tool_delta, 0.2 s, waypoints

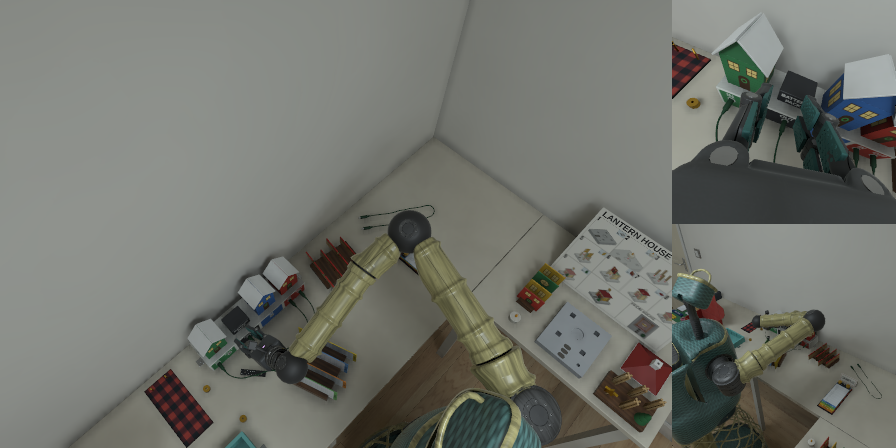R -269 1422 417, -65 58 50, 61 0 79, 40. Camera 1568, 0 87 50, 100 0 0

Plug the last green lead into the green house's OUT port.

R509563479507497495500
